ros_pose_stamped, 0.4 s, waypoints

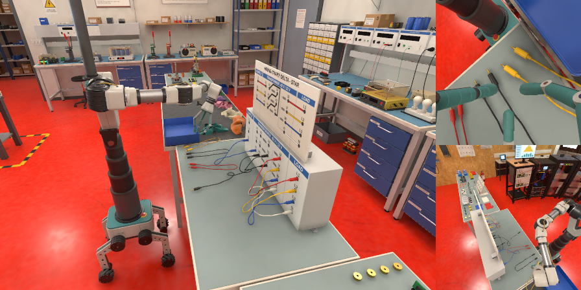R 520 48 925, -47 -17 -87, 82 29 -50, 34, tips 0 -23 199, 20 12 199, -21 12 200. Base. Camera 250 -1403 1619, 24 85 -48, 96 -28 -1
pose: {position: {x: 0.5197, y: 0.0484, z: 0.9252}, orientation: {x: -0.558, y: -0.788, z: 0.213, w: 0.149}}
gripper: {position: 0.0342}
thumb: {thumb_x: 0.0000, thumb_y: -0.0230, thumb_z: 0.1994}
index: {index_x: 0.0203, index_y: 0.0120, index_z: 0.1994}
middle: {middle_x: -0.0206, middle_y: 0.0122, middle_z: 0.1997}
base: {forward: 0.0000, left: 0.0000, turn_left: 0.000}

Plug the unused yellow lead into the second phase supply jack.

pose: {position: {x: 0.5202, y: 0.0506, z: 0.9249}, orientation: {x: -0.558, y: -0.788, z: 0.214, w: 0.148}}
gripper: {position: 0.0341}
thumb: {thumb_x: 0.0000, thumb_y: -0.0230, thumb_z: 0.1993}
index: {index_x: 0.0205, index_y: 0.0116, index_z: 0.1994}
middle: {middle_x: -0.0212, middle_y: 0.0123, middle_z: 0.1998}
base: {forward: 0.0004, left: 0.0113, turn_left: 0.001}
